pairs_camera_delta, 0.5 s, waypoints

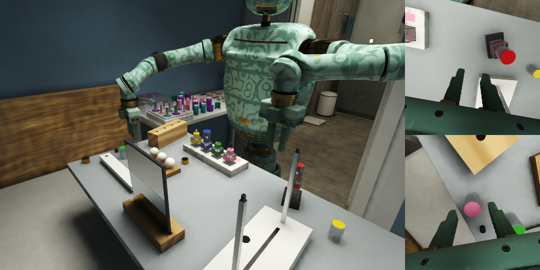R -292 -5 1006, -2 91 42, 52 37 -77, 51. L 209 27 681, -3 92 40, 65 32 -69, 28. Base. Camera 1275, 2 -91 -41

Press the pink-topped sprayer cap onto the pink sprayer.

R: position x=-1 y=+25 z=+11 rotation rx=+0.0 ry=+0.0 rz=+0.1 | L: position x=+0 y=+0 z=+0 | base forward=+0 left=+0 turn_left=+0.0
